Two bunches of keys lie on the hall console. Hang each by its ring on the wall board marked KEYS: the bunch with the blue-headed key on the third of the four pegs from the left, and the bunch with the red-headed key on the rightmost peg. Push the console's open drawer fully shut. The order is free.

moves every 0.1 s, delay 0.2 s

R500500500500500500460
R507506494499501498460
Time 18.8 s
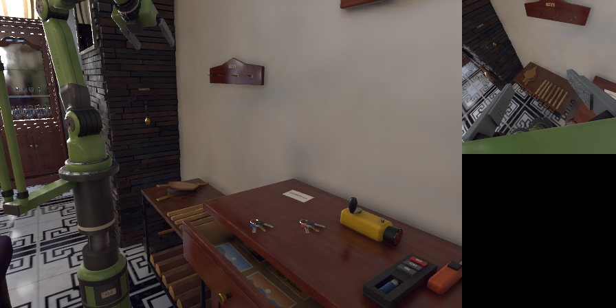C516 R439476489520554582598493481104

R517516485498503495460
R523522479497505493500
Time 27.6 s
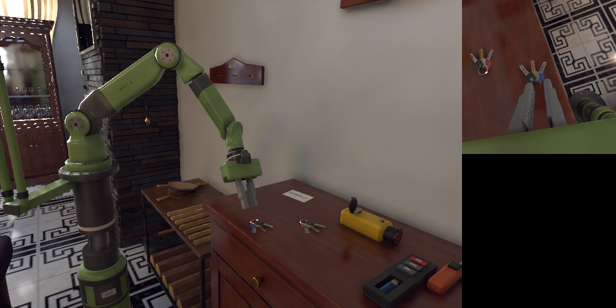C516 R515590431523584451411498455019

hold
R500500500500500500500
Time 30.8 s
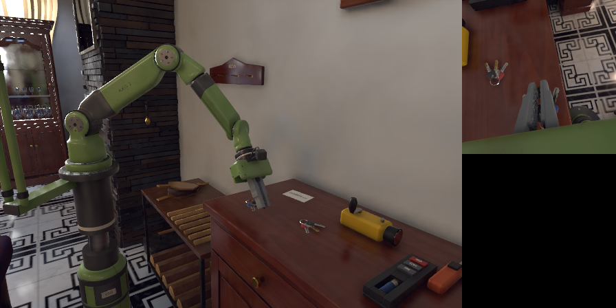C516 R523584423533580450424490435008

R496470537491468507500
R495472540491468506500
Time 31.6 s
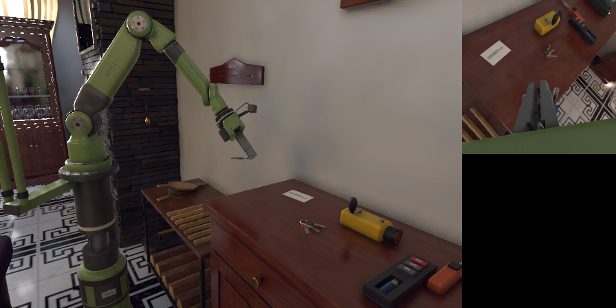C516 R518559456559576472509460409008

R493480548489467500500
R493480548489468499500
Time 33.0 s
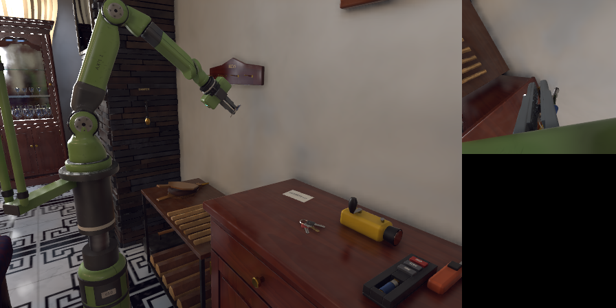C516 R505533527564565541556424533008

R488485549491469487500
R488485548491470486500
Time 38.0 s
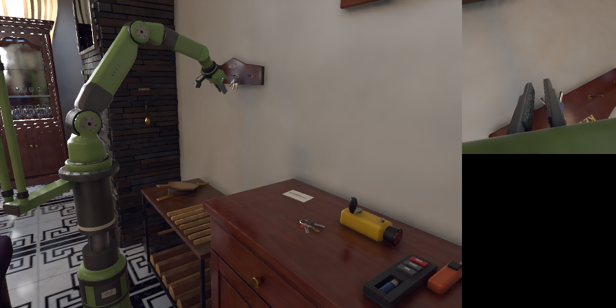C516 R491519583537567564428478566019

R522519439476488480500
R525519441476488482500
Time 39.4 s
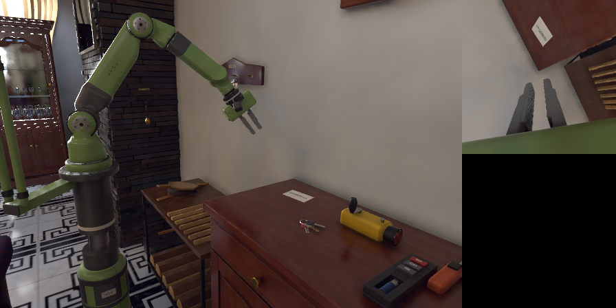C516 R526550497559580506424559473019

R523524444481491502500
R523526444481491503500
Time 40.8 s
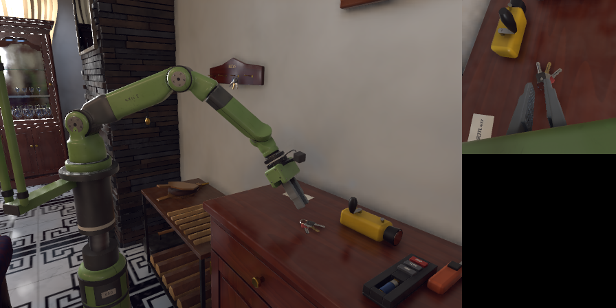C516 R552589431551580468446500416019

hold
R507500496
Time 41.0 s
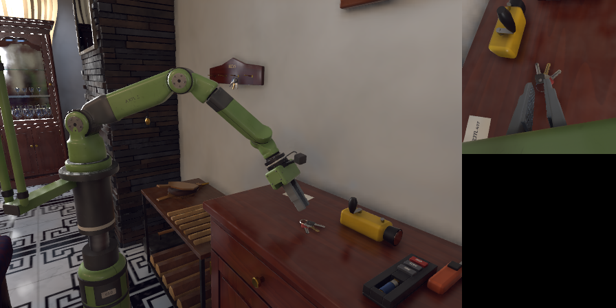C516 R552590431551579467446500416019

R514502491
R519505487
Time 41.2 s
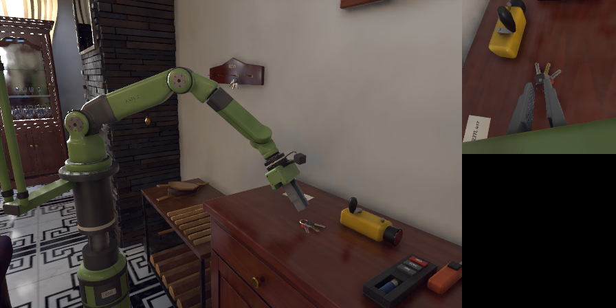C516 R553590431552579467447500416019

R520506487
R519508488
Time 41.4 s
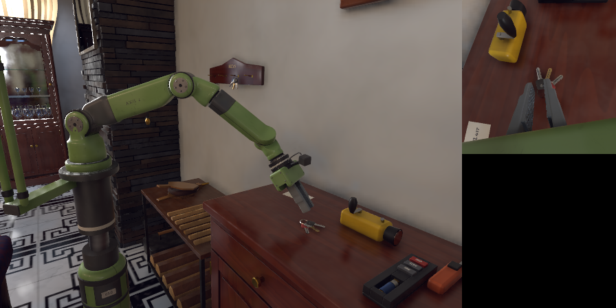C516 R556590429551579467446500416019

R517510489
R512512492
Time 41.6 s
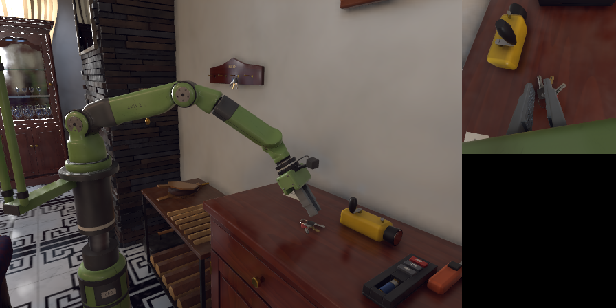C516 R560592426551579467446500416019

R508513495
R504511498
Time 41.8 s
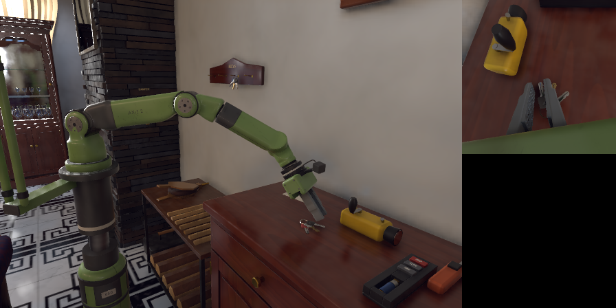C516 R564594424551579467446500416019

R502509499
R501507500
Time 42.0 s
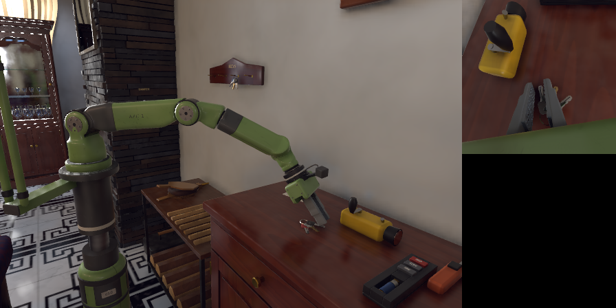C516 R565597423551579467446500416019

R500506500
R500503500
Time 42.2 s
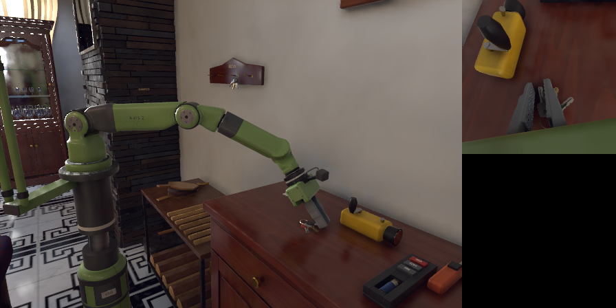C516 R565599423552579467446500416019

hold
R500501500
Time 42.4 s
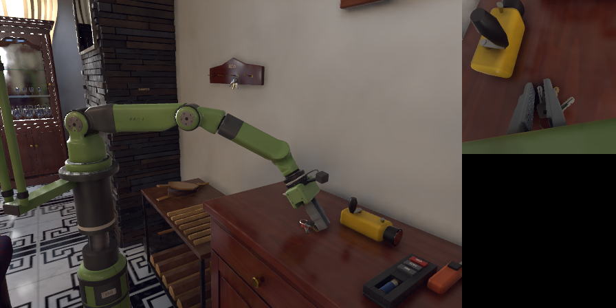C516 R565600423551579467446500416019

hold
R500501500500500500491
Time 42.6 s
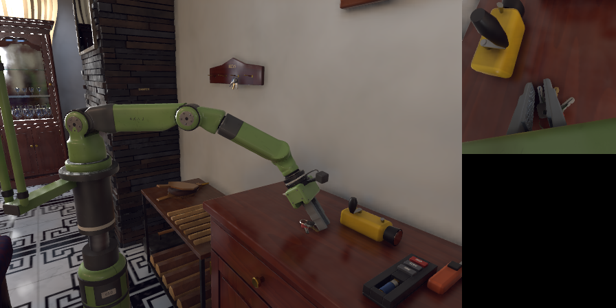C516 R565600423552579467446500416019

R500501500500500500491
R500501500501500500491
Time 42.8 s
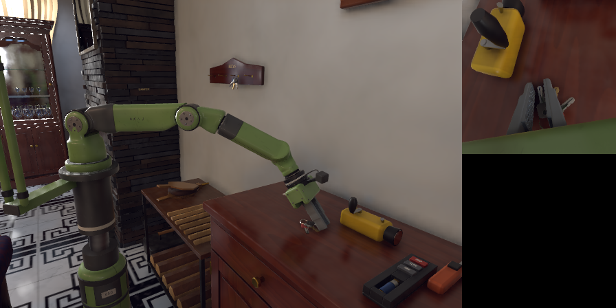C516 R565600423552579467446500416019

R500500500500500500489
R500500500500500500500
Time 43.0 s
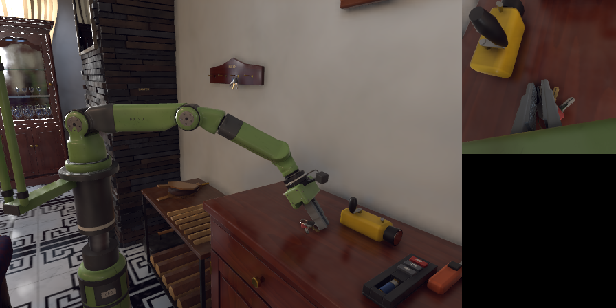C516 R565600423552579467446500416009

hold
hold
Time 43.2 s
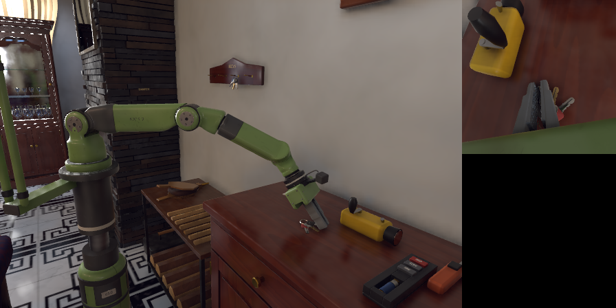C516 R565600423552579467446500416008

hold
R500492500501501499500
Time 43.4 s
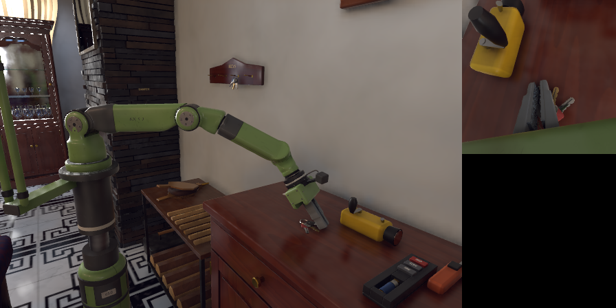C516 R565600423552579467446500416008

R500483501502503498500
R499472504503505497500
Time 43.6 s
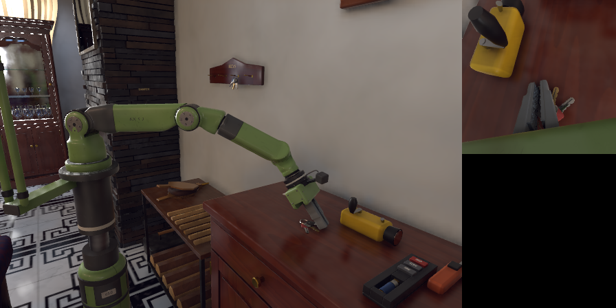C516 R565600423551579467446500416008

R497465509505507497500
R494457517507508495500
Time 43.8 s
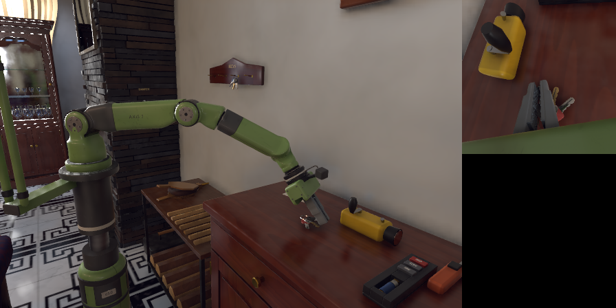C516 R565595423552579467444503417008

R491452524509510494500
R489451531511511493500
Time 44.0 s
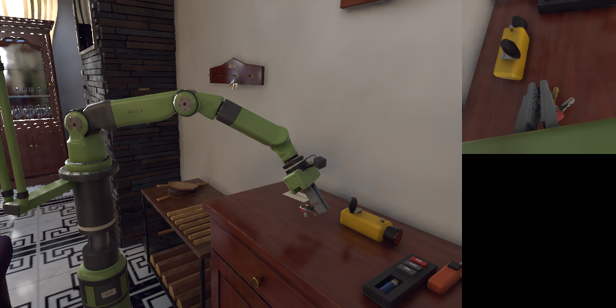C516 R564587426553579468440508421008

R487452536513511493500
R485455540513511492500
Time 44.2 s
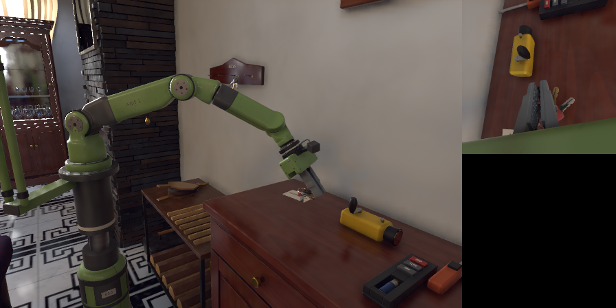C516 R562577431554578469435516426008

R485457543514511492500
R484459547515511492500
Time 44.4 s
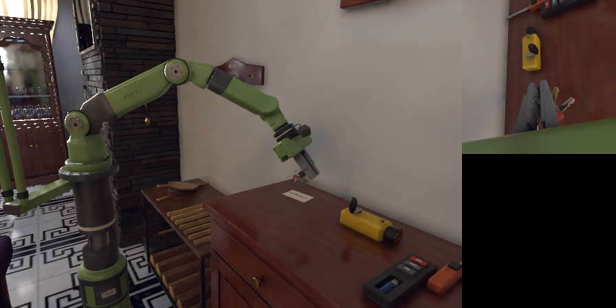C516 R559567439556578472430527434008

R484462547515510492500
R483463549516510492500
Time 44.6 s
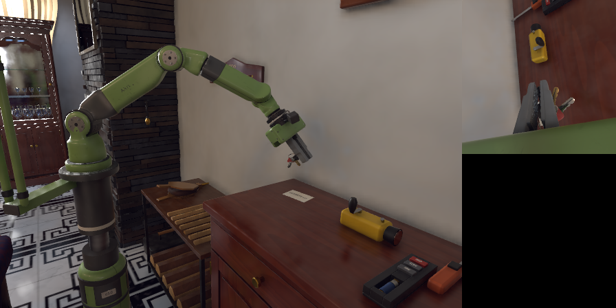C516 R557560446559577475428535440008

R483465550517510493500
R482466551518511493500
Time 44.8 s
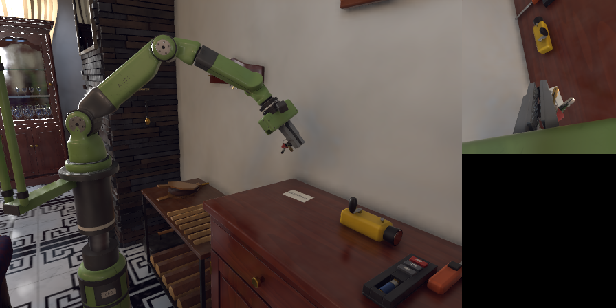C516 R553550458562576479426548453008

R482467552519511493500
R482468553520510493500
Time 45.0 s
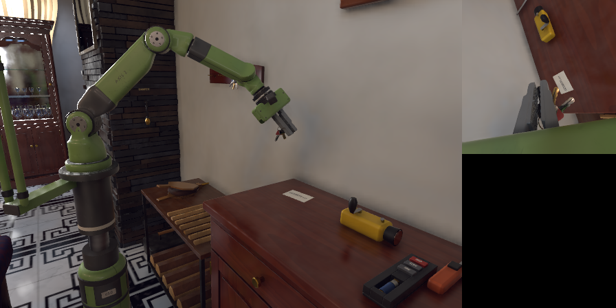C516 R549542469565575484426557465008

R482469553521509493500
R482470553522509494500
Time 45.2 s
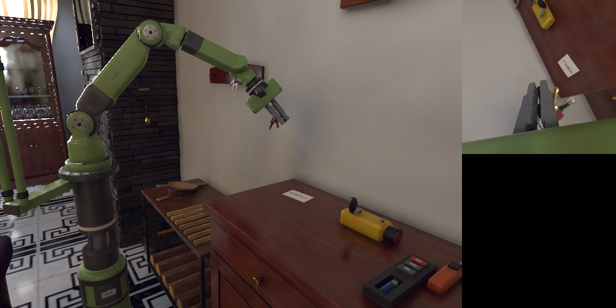C516 R545535480567573489427565480008

R482470554522509495500
R481470555523509496500
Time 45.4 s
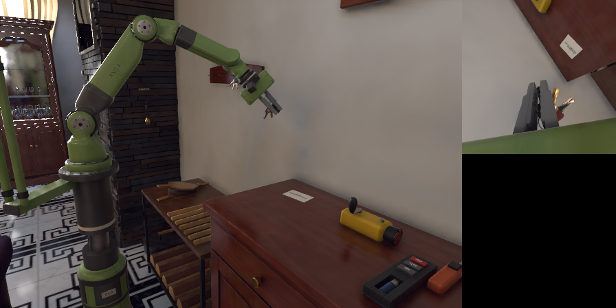C516 R541529491571571496429570495008

R481471555524509497500
R481473554525508498500
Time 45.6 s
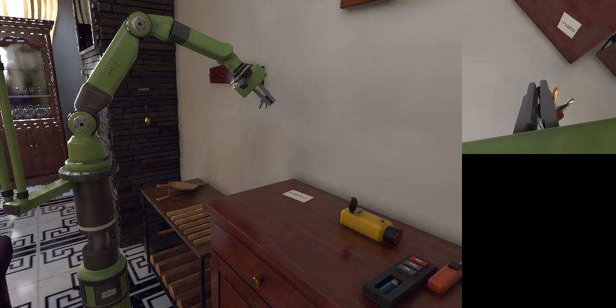C516 R537522503573569502432572511008

R482475552524508499500
R484478545521506500500
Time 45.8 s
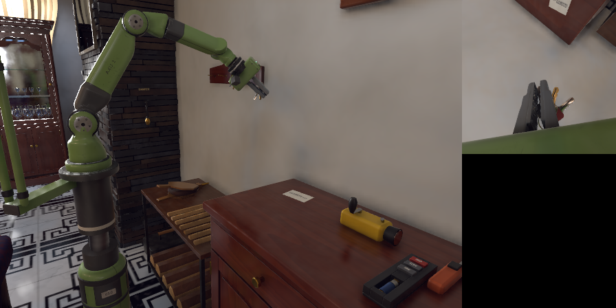C516 R533516514574566509434570528008

R486482538518505500500
R488484532515504500500
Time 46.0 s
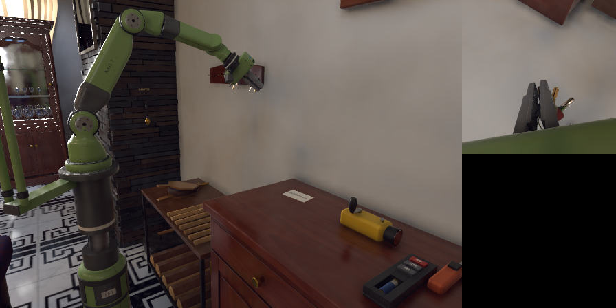C516 R529511525575564516437564543008

R490486528513504501500
R494491518509502501500
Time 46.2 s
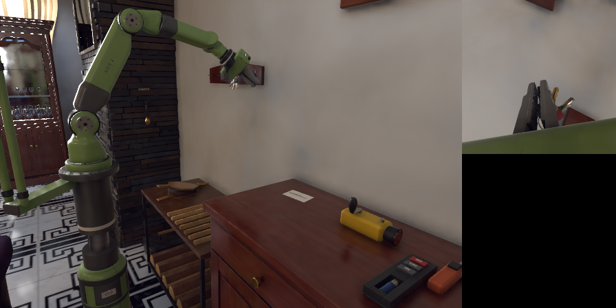C516 R526508532576562521438558553008

hold
hold
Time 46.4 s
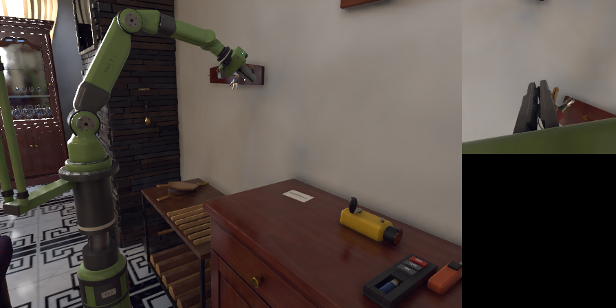C516 R524505538576560524439553559008

hold
hold
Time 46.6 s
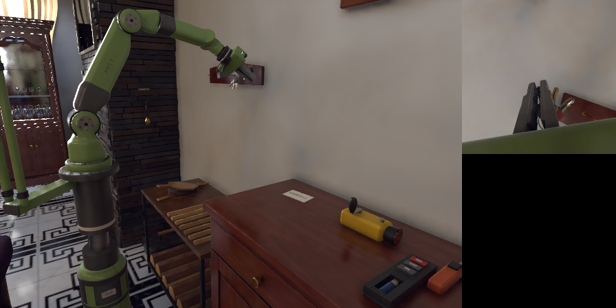C516 R523505539576560525439552560008

R496502509
R492505520
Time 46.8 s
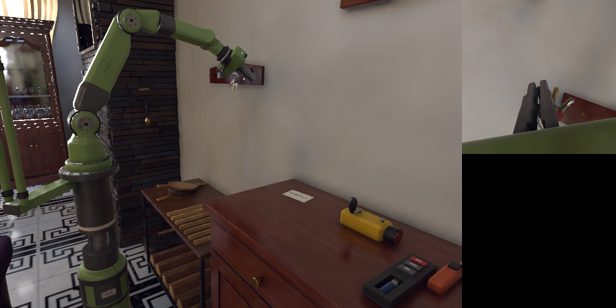C516 R523505538576560525439552560008

R489508529499500499500
R488509534
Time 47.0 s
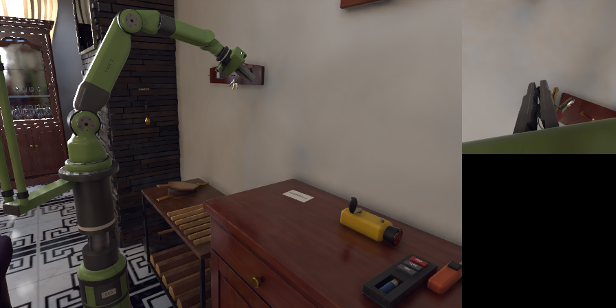C516 R522505541576560525439552560008

R489509536
R490509535
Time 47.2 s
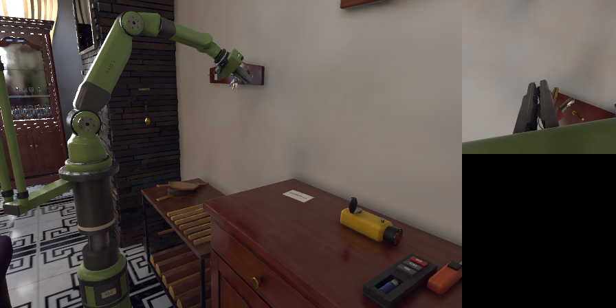C516 R520507547576560525439553560008

R493508530
R496507526
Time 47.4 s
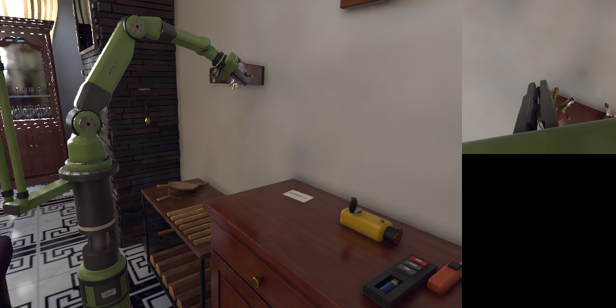C516 R518509555576560525440553560008

R500505521
R503504518
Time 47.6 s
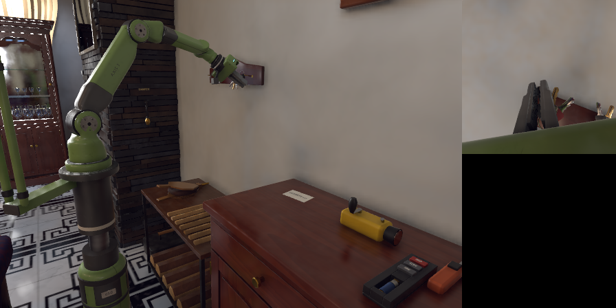C516 R516511561576560525440553560008

R508503514
R511502511
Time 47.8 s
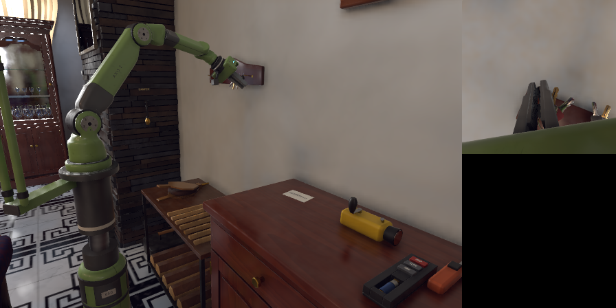C516 R516511564576560525440553560008

R513502509
R514502508
